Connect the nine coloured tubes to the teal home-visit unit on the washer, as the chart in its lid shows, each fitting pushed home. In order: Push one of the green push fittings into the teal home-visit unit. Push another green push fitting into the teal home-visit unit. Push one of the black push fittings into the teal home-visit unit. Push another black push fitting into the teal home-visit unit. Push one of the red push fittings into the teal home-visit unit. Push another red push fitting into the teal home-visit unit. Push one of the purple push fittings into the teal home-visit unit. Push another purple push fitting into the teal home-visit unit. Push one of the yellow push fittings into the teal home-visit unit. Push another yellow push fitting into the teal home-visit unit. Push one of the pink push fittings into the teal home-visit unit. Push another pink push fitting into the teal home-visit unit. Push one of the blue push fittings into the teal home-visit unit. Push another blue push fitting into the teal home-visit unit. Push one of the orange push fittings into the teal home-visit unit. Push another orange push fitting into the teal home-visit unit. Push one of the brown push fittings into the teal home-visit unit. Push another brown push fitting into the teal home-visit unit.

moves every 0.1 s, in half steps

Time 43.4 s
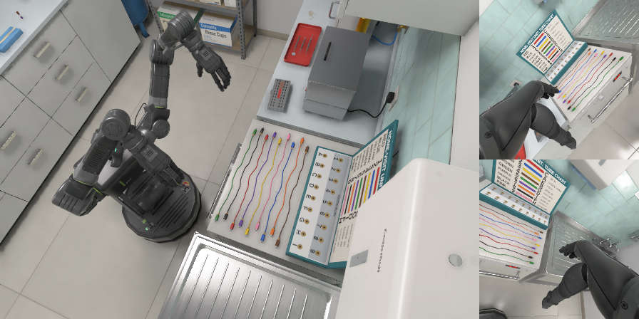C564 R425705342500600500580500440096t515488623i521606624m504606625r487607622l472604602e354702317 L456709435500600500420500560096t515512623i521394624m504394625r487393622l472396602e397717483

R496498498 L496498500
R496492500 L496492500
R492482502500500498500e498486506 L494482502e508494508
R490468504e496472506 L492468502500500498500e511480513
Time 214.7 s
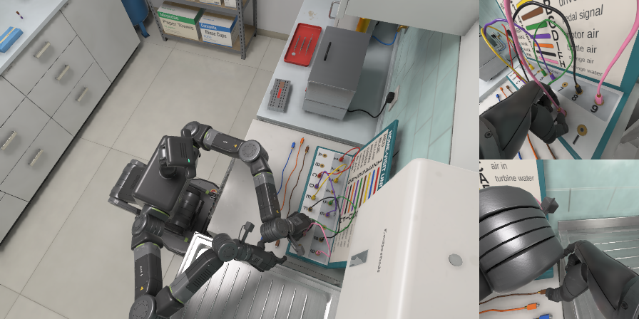C564 R513766287544580540571497430048t515504624i515590625m507543574r490540566l479539560e413740235 L543781304519597484424504435008t518470606i518437607m506457572r490458562l478461556e494744372

L490466506m500499502r500502504l501500503
L485464511
L475464517m500500501r500500502l500500501
L463468522t500503500i499497501
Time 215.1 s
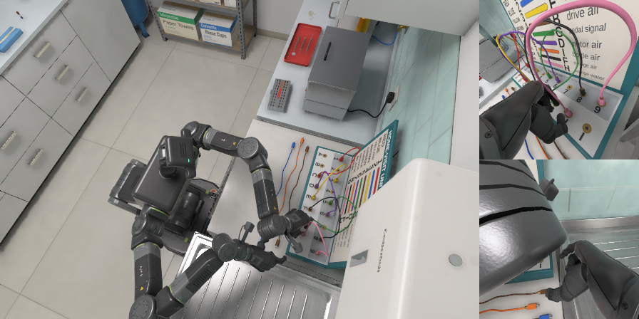C564 R513766287544580540571497430048t515504624i515590625m507543574r490540566l479539560e413740235 L539775306519597484424504435008t517470607i518437607m506456574r490460566l479461559e494740374

L453474528502502502500t499508499i498491500e501472528
L445480531504504502500t499513501i498487500
L444486537508506502500t497515506i498484506e498466532
L448492545514510503500t497515513i498484515e494460534
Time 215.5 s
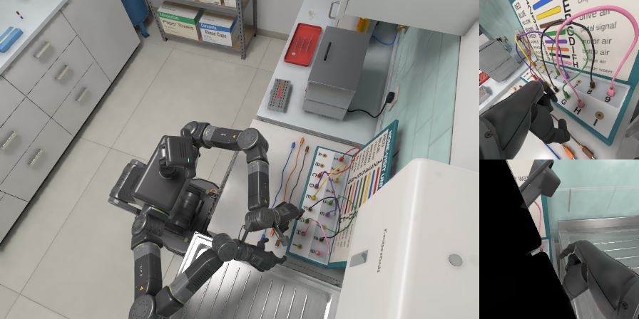C564 R513766287544580540571497430048t515504624i515590625m507543574r490540566l479539560e413740235 L529770311518597486422505437028t516483609i516423610m506456574r490460566l479461559e494734381

L463494556518512505500t499513515i499490515e488450543
L479496565518514507500t501508510e484446549
L491500569518514507500i501498503e482450549
L497502566520514507500t500501501i500498501e488464547
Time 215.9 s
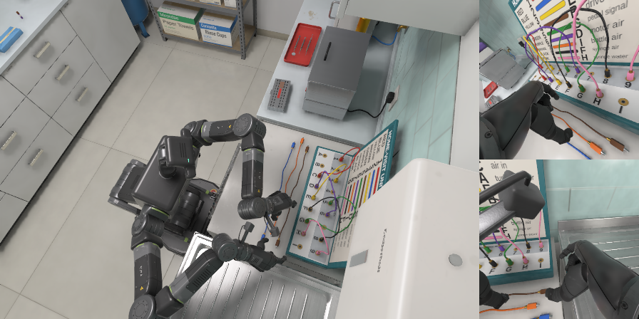C564 R513767287543580540571497430048t515504624i515590625m507543574r490540566l479539560e413740235 L524770324514599497417510446047t516496624i515412625m506456574r490460566l479461559e491723391

L499500562520514507500e498480542
L499502562520514507500
L501504560520514505500
L503502558520516505500
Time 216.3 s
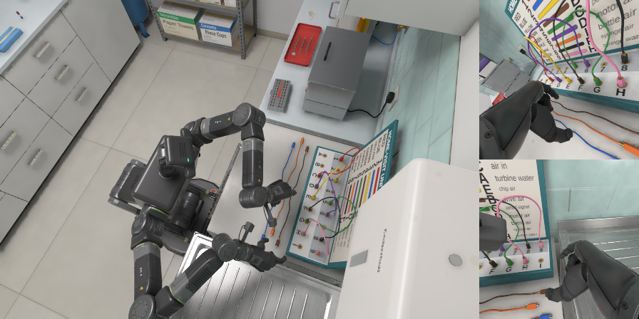C564 R513766287544580540571497430048t515504624i515590625m507543574r490540566l479539560e413740235 L524771337510599509411513456048t515496624i515410625m506456574r490460566l479461559e491720400

L505500556520516505500e494486536
L505500554520514505500e486478533
L505502554520514505500e488482531
R498498504498500500500 L505502554520514505500
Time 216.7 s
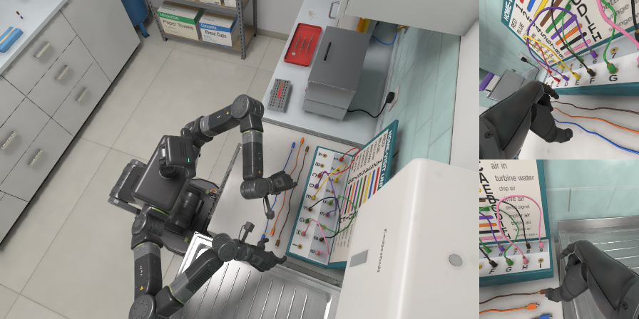C564 R513766287544580540571497430048t515504624i515590625m507543574r490540566l479539560e413740235 L525772348509597522407516468048t515496624i515410625m506456574r490460566l479461559e490717407

R495504512490498506500 L505502554518514505500
R489510523483496513500 L507502554518514505500
R485512529475494517500 L507502554520514505500
R486514531471492519500 L507502552520514505500
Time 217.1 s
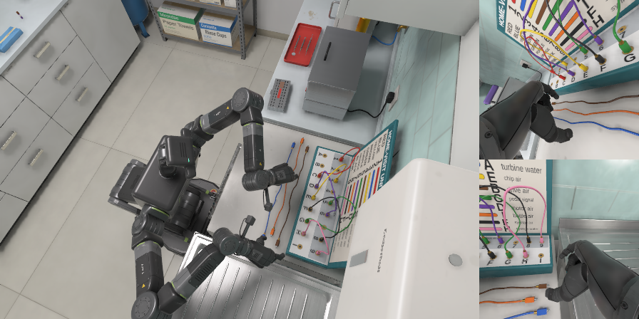C564 R511769290537587533573495432048t515504624i515590625m507543574r490540566l479539560e417737238 L526772359508594535403516480048t515496624i515410625m506456574r490460566l479461559e490717415

R485514529469492522500 L505502550520516505500
R487514525469492522500 L507502550520516505500e496498532
R487514525467492522500 L507504552520514505500e494498532
R487512525469492522500 L507504552518514505500
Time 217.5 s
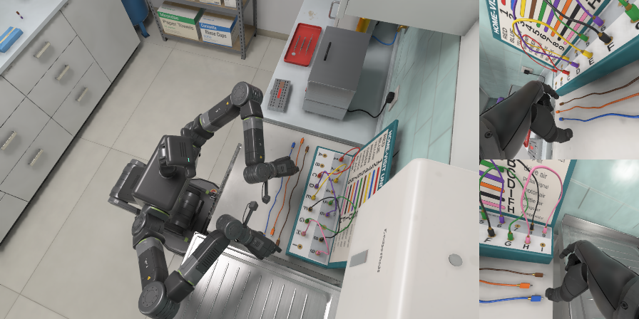C564 R508772294522597514578492438048t515504624i515590625m507543574r490540566l479539560e424730245 L528773369509588547401514492048t515496624i515410625m506456574r490460566l479461559e489717422

R487514523469492524500 L505506552518514505500
R489512521469492522500e534470546 L507506552520514505500e504514538
R489512521469492522500e534470548 L507506552520514505500e504516538
R489512521469492522500 L507508554520516505500
